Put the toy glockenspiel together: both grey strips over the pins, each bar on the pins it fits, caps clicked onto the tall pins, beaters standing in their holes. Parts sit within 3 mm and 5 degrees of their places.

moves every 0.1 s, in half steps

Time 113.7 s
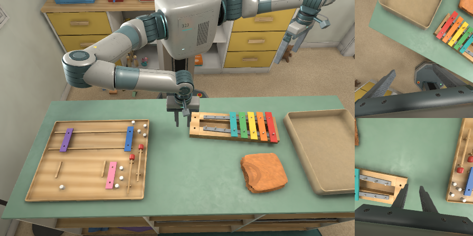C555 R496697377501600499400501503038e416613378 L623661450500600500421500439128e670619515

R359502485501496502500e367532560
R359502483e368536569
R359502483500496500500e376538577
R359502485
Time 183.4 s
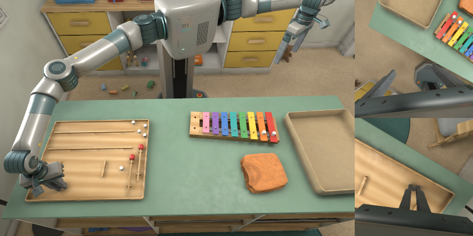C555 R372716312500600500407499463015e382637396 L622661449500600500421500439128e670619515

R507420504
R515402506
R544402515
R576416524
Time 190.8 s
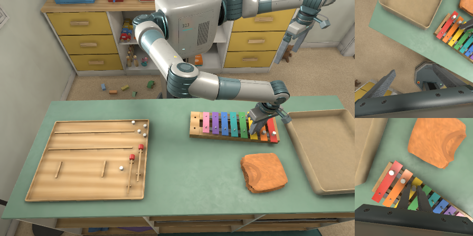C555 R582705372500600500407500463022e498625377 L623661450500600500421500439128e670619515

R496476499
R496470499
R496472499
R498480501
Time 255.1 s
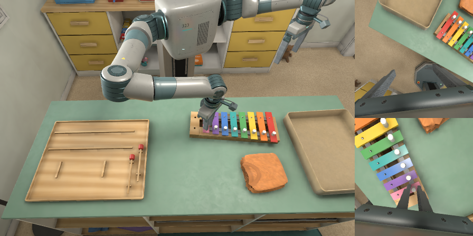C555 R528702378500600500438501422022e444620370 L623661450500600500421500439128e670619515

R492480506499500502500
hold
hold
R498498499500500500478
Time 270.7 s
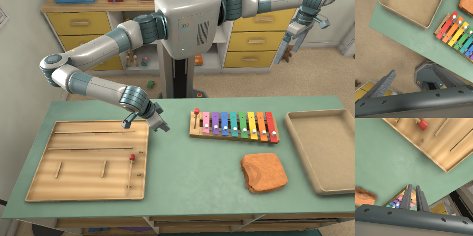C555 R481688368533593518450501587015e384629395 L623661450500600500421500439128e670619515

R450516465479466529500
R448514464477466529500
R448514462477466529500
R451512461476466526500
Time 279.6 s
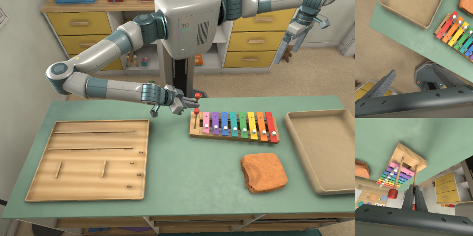C555 R516686397570564532458501591007e386637393 L623661450500600500421500439128e670619515

R498512501
R499512502
R499512502
R499514502
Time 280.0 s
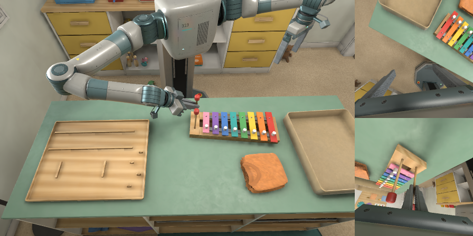C555 R516688397570564532458501591007e386638393 L623661450500600500421500439128e670619515

R500514500
R498514499
R498512501
hold
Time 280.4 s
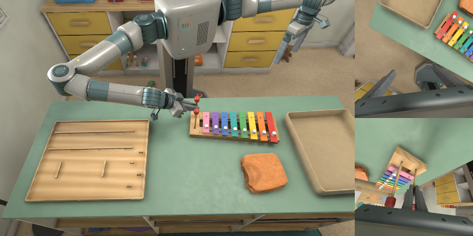C555 R516691397570564532458501591007e386639393 L623661450500600500421500439128e670619515

hold
R499500502
R499500502499500502500
hold
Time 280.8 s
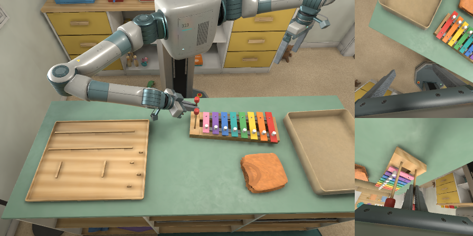C555 R516692397570564532458501591007e386639393 L623661450500600500421500439128e670619515

hold
hold
R498498501500500500513
hold
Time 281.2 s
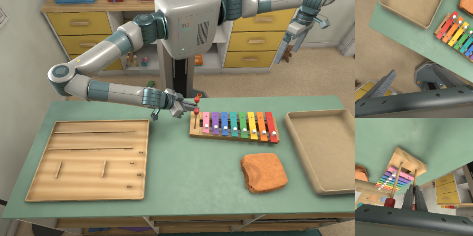C555 R516692397570565532458501591018e386639393 L623661450500600500421500439128e670619515

hold
hold
R496494499
R485484494
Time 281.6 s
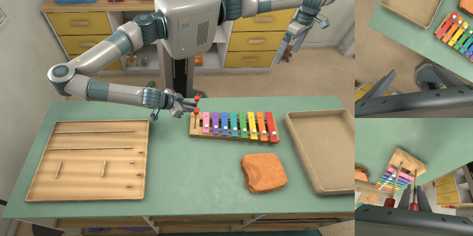C555 R516692397569565532458500591020e386639393 L623661450500600500421500439128e670619515

R474474488
R465466486
R465464486
R464466488
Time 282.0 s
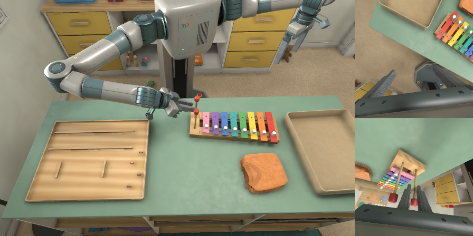C555 R512688395570565531458501591020e382638396 L623661450500600500421500439128e670619515

R472474490
hold
R494492498
hold
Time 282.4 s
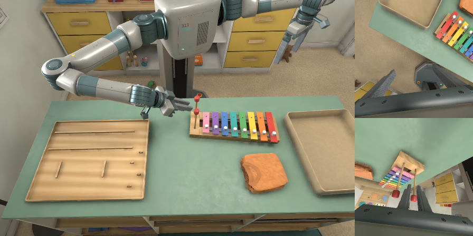C555 R507684393570565532458501591020e380637399 L622661450500600500421500439128e670619515

R499498502
hold
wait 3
R499500502
hold
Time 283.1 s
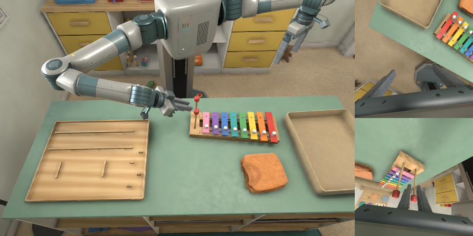C555 R507684393569565532458501591020e380637399 L623661450500600500421500439128e670619515

hold
hold
R509510511496500499500
R520520518494500500500
R532532526494500500500
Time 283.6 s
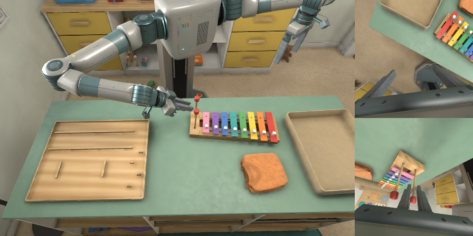C555 R509685394570565531458502591020e380637398 L622661450500600500421500439128e670619515

R537534525494500500500
R535534522
R531528517
R520518512498500499500
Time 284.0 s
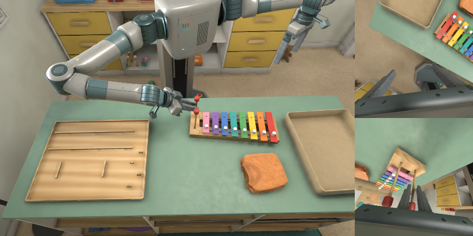C555 R515692398569566529458504591020e385639394 L623661450500600500421500439128e670619515

hold
hold
hold
R499498502500500500480
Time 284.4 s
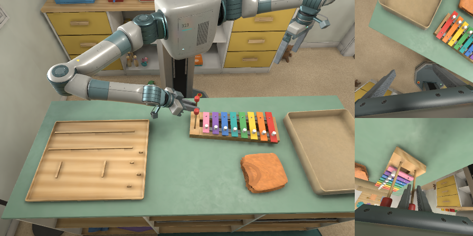C555 R516692398570566529458505591020e386639393 L622661450500600500421500439128e670619515

hold
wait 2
R499498502
hold
R498498499502500501500
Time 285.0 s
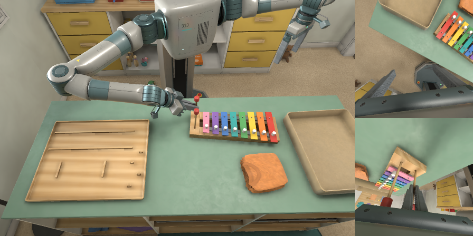C555 R516692398570566529458505591007e386639393 L623661450500600500421500439128e670619515

R499496498504500499500
hold
R499496498504500499500
R501496498
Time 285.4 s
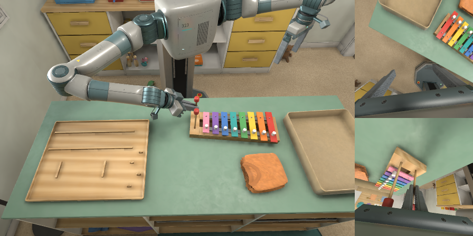C555 R516692398570565530458503591007e386640393 L623661450500600500421500439128e670619515

R501496498504500501500
R501496498
hold
hold
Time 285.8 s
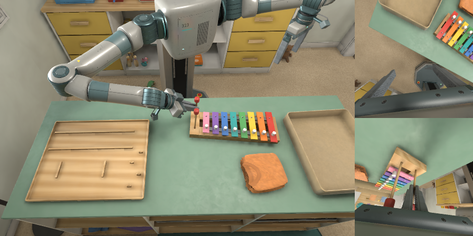C555 R516692397569565532458501591007e386640393 L623661450500600500421500439128e670619515

hold
R498498501500500500513
hold
hold
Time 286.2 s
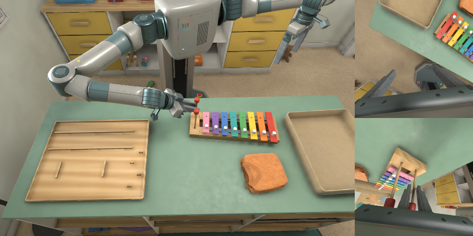C555 R516692397569565532458501591020e386640393 L623661450500600500421500439128e670619515

hold
R498496501
R490488497
R479478492
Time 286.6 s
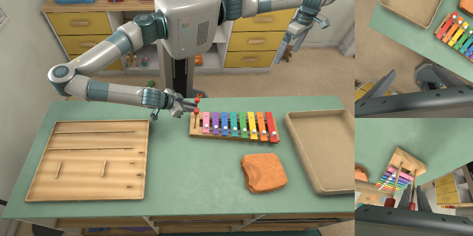C555 R515691397569565532458500591020e386639393 L623661450500600500421500439128e670619515

R468470487
R463466485
R463466485
R468470489
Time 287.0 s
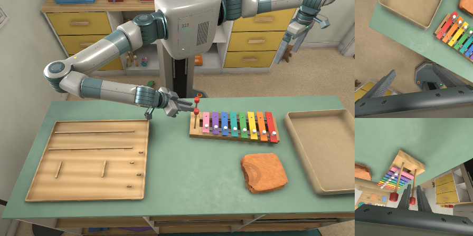C555 R510686394569565532458501591020e382638397 L622661450500600500421500439128e670619515

R479480492
R490488497
hold
hold
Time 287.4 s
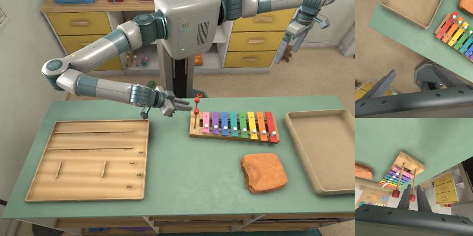C555 R507684393569565532458501591020e380638399 L623661450500600500421500439128e670619515

hold
R490488497
R479474494
R466452486
R461438485e479478523
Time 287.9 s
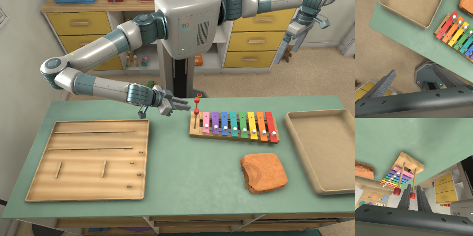C555 R504680392569565532458501591020e378637400 L623661450500600500421500439128e670619515

R461426485
R465422486
R472432490
R479448492
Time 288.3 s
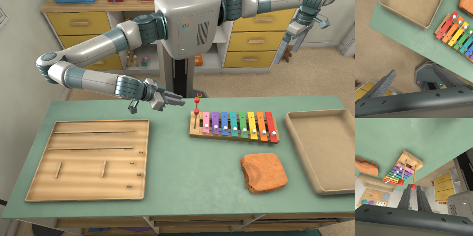C555 R498668389569565531458501591020e375633404 L622661450500600500421500439128e670619515

R488470497
hold
hold
R499498502
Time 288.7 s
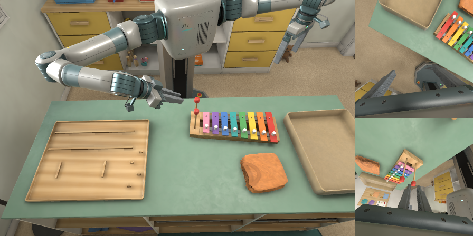C555 R497664388569565532458501591020e375632404 L622661450500600500421500439128e670619515

hold
hold
hold
hold
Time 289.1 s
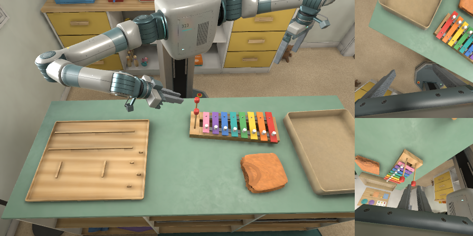C555 R497664388569565532458501591020e375632404 L622661450500600500421500439128e670619515

hold
hold
hold
hold
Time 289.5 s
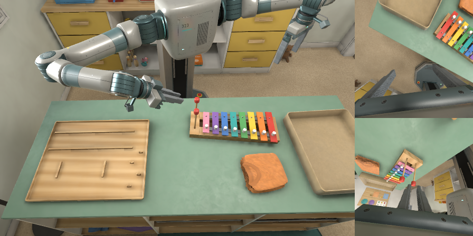C555 R497664388569565532458501591020e375632404 L622661450500600500421500439128e670619515

done
